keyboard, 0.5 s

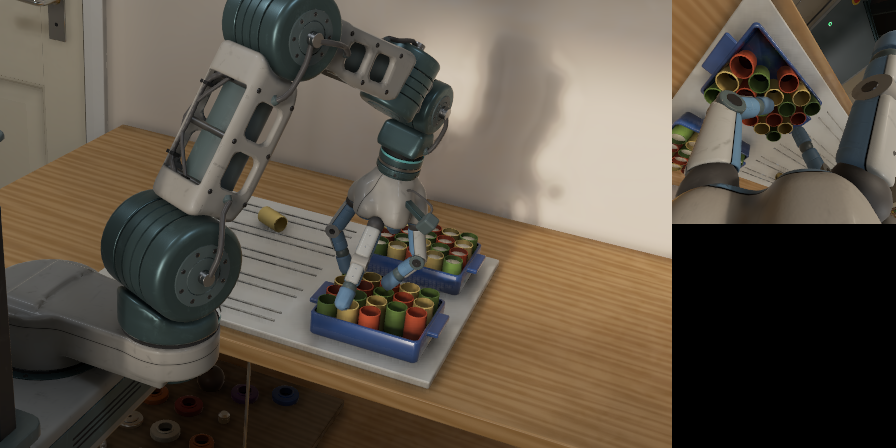R 103 657 1194, -14 99 4, -94 -15 32, 42, tips 0 -31 158, 124 0 138, 0 30 158, -124 0 138. Base. Camera 764, 4 44 90, 100 -9 0

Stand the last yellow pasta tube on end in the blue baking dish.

> a51 r4 w105 k5 e8 l11 z8
